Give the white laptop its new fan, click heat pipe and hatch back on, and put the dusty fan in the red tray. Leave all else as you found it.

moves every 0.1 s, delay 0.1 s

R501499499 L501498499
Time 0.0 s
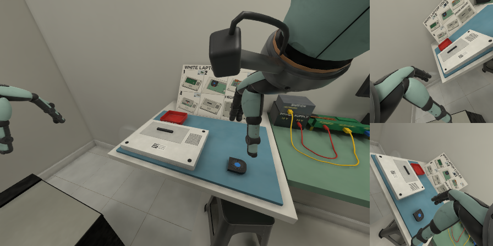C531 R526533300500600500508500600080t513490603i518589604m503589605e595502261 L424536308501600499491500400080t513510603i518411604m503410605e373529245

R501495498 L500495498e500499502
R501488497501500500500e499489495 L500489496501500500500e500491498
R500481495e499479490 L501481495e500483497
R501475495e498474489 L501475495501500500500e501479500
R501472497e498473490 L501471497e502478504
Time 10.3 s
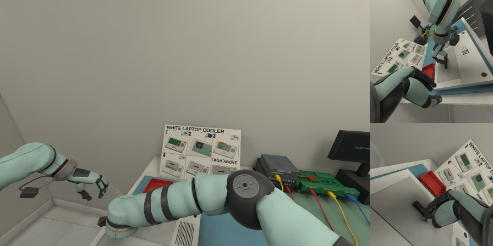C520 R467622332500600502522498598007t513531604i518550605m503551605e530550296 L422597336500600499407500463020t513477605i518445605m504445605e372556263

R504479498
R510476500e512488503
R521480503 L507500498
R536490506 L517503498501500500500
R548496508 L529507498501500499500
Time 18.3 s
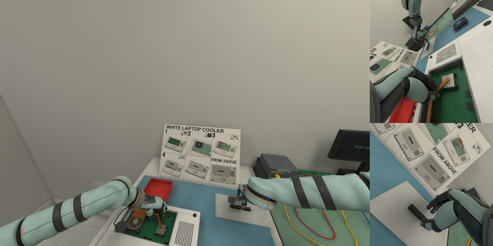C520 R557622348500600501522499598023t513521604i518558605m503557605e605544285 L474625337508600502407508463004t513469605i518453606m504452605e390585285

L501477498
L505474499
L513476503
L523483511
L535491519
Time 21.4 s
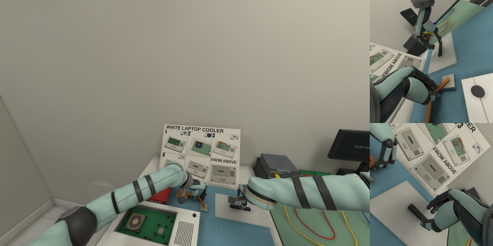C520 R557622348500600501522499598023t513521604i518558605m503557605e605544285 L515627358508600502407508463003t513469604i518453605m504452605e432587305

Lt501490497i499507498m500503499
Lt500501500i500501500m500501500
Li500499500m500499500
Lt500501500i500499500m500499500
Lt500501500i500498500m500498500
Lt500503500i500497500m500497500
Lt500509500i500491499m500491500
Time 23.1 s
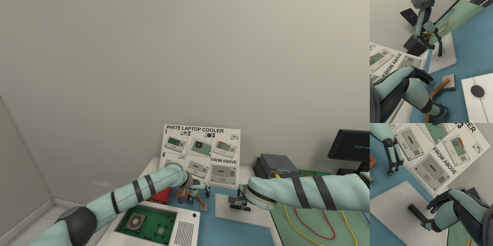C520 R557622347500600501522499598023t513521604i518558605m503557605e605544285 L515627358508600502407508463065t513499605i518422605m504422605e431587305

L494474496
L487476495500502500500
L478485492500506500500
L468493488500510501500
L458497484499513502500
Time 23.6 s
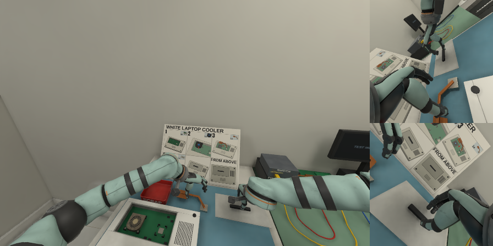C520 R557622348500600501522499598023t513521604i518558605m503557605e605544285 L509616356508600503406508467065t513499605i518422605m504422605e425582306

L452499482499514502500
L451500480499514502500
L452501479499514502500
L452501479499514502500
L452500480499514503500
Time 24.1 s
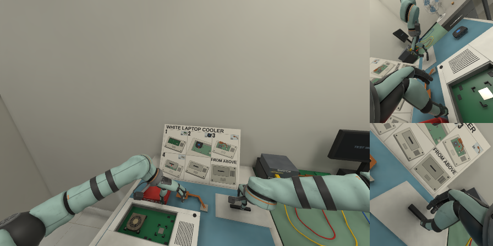C520 R557622348500600501522499598023t513521604i518558605m503557605e605544285 L484616346505600501400505492065t513499605i518422605m504422605e405582297

L452497480499514503500
L454496482499514502500
L459498485498514502500
L468503489499510502500
L479511493499505502500
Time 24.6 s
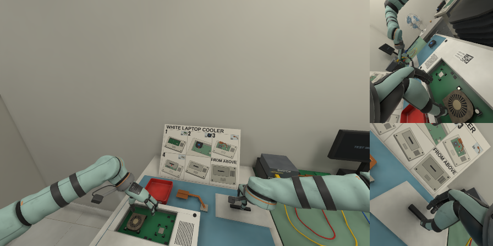C520 R557622348500600501522499598023t513521604i518558605m503557605e606544285 L459616337501600500402501518065t513499605i518422605m504422605e390578287

R501499499 L488516496
L496518498
L500516499
L501512500
L501507500
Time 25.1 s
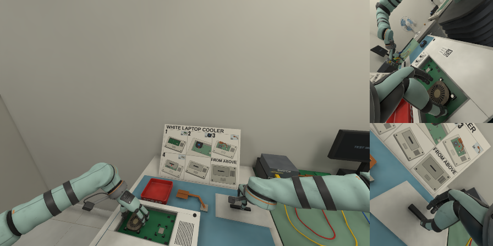C520 R557622348500600501522499598023t513521604i518558605m503557605e606544285 L453625335499600499403500523065t513499605i518422605m504422605e388581283

hold
L500500499
hold
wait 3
Lm499500500
L502499500
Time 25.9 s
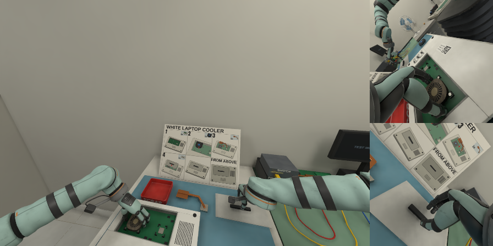C520 R557622348500600501522499598023t513521604i518558605m503557605e606544285 L453627335499600499403500523065t513499605i518422605m504422605e388583284

hold
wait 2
Lt500495500i500504500m500505500
hold
Li500504500m500505500
Lt500496500i500504500m500505500
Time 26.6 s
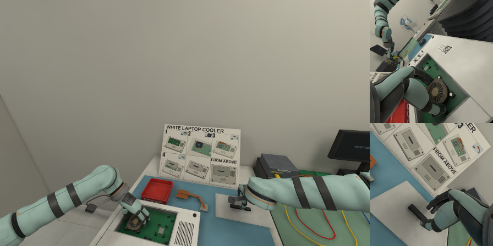C520 R557622348500600501522499598023t513521604i518558605m503557605e605544285 L453627336499600499403500523057t513496605i518426605m503425605e389583284

Lt500496500i500504500m500505500
Lt500501500i500504500m500505500
Lt500496500i500502500m500501500
Lt501486499i500507499m500503499
Lt501475497i500513499m500506499
Lt501474496i500515498m500508499
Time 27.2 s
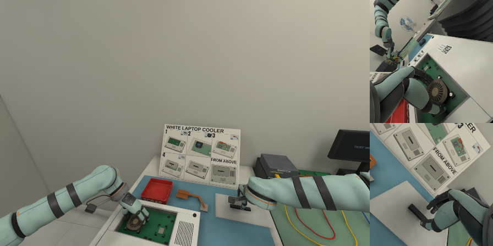C520 R557622348500600501522499598023t513521604i518558605m503557605e605544285 L453627336499600499403500523052t513493604i518429605m503429605e389583284

L500498498t502474496i499517498m500510499
Lm501511499
hold
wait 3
L500494499
L501487499
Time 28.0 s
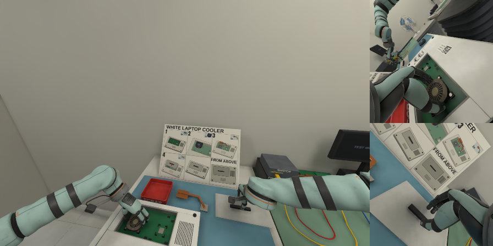C520 R557622348500600501522499598023t513521604i518558605m503557605e606544285 L453627335499600499403500523050t513493605i517430605m504430605e389583284

L502479501
L503472504
L505475506500497499500
L505485509500492499500
L506492514500488500500
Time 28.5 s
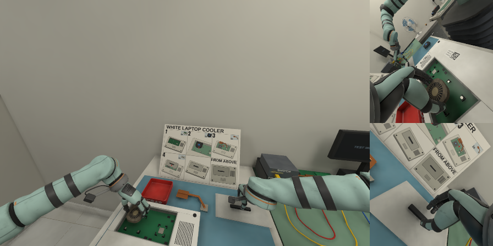C520 R557622348500600501522499598023t513521604i518558605m503557605e606544285 L454617337500600499402500521050t513493605i517430605m504430605e389577286

L509495520500485500500
L512496525501483500500
L512498527501482500500
L512499526501482500500
L512499525501482500500t501473495m500509498
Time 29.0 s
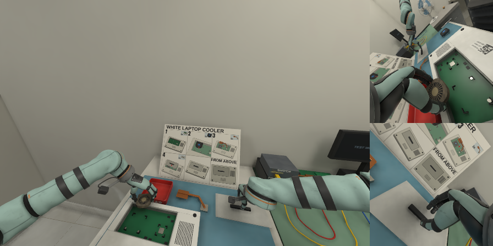C520 R557622348500600501522499598023t513521604i518558605m503557605e606544285 L459615348500600499400500495050t513493605i517430605m504430605e394577291

L512498525501483500500
L511497525501483500500
L509497523501483500500
L508498518501484500500
L507502513501488500500
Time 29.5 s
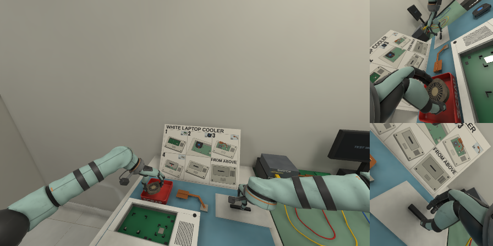C520 R557622347500600501522499598023t513521604i518558605m503557605e605544285 L465614363501600498408500460050t513492605i517430605m503429605e401576297

L505508510501494500500
L503509506
L501503502501499500500
hold
hold
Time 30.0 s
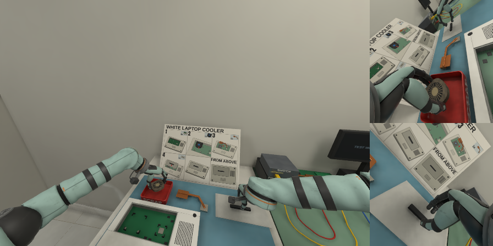C520 R557622347500600501522499598023t513521604i518558605m503557605e605544285 L467618369501600499414500449050t513492605i517430605m503429605e405577298

L500498499
hold
L500498499
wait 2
L499505498
L499511498
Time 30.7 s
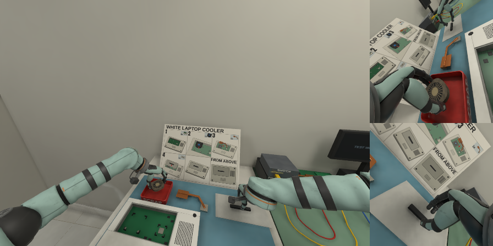C520 R557622347500600501522499598023t513521604i518558605m503557605e605544285 L467618369501600499414500449050t513492605i517430605m503429605e405577299

L499513498
L499513498
L499513499
L500511499
L500506499
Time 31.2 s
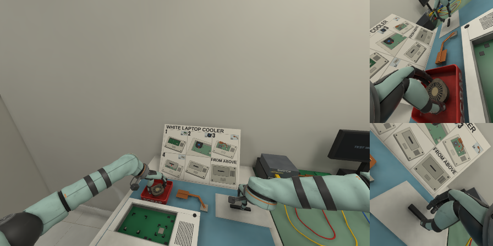C520 R557622347500600501522499598023t513521604i518558605m503557605e605544285 L466625369501600499414500449050t513492605i517430605m503429605e405582297

Lt500474495i500517498m500510498
hold
hold
hold
Lt501486499i500508499m500505499
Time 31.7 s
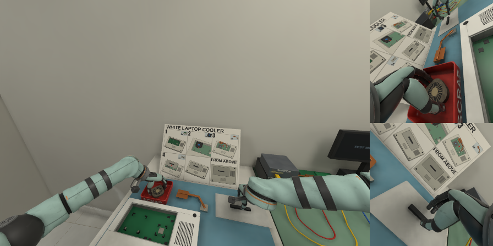C520 R557622347500600501522499598023t513521604i518558605m503557605e605544285 L466627369501600499414500449050t512493604i518430605m503429605e405583297

Lt501500500i499500500m500501500
Lt500501500i500499500m500499500
Lt500501500i500498500m500498500
Lt500501500i500498500m500498500
Lt500502500i500497500m500497500
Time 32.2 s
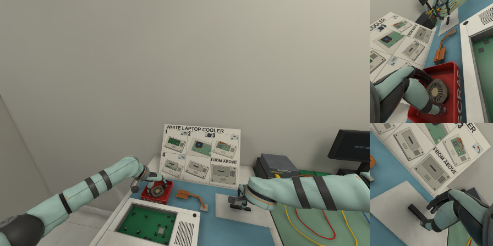C520 R557622347500600501522499598023t513521604i518558605m503557605e605544285 L466627369501600499414500449055t512495604i518428605m503428605e405583297

Lt500505500i500495500m500495500
Lt500503500i500497500m500497500
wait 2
Lt501499500
hold
L500495499
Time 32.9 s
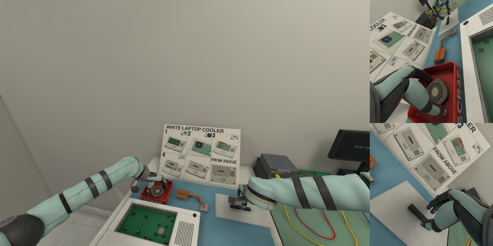C520 R557622347500600501522499598023t513521604i518558605m503557605e605544285 L466627369501600499414500449062t513498604i518424605m503423605e405583297

L500489499
L501480499
L501471499
L504469496
L508474490499499500500
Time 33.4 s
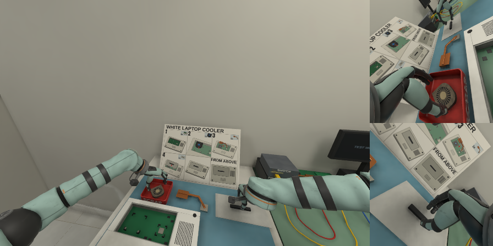C520 R557622347500600501522499598023t513521604i518558605m503557605e605544285 L467618369501600499414500449062t513498604i518424605m503423605e405579298

L514483483499495500500
L524492475500491500500
L530497469500489500500
L533499466500489500500
L535499464500489500500
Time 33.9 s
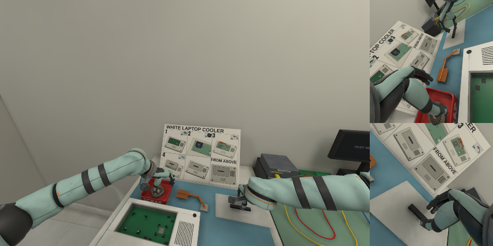C520 R557622347500600501522499598023t513521604i518558605m503557605e606544285 L479612356500600499422500437062t513498604i518424605m503423605e402574298

L536498463500489499500
L536497463499488499500
L536497465499488500500
L536497466500488500500
L536499464500489499500
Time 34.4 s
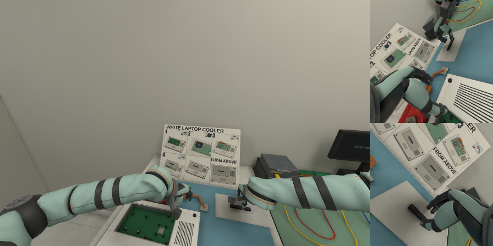C520 R557622348500600501522499598023t513521604i518558605m503557605e605544285 L499612337500600500438500422062t513498604i518424605m503423605e411573303

L535501463499489499500
L534502464499488500500
L534502464500488500500
L535501464500488500500
L535501464499488500500
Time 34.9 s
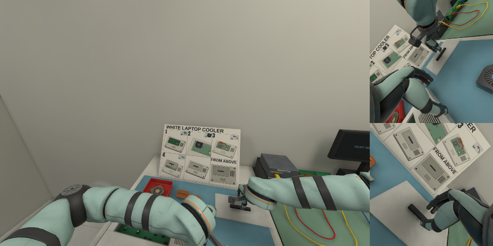C520 R557622348500600501522499598023t513521604i518558605m503557605e605544285 L518613317501600500457500410062t513498604i518424605m503423605e433573309

L533501465499488500500
L529502468500489500500
L524504473500491499500
L518508480500493499500
L510513488
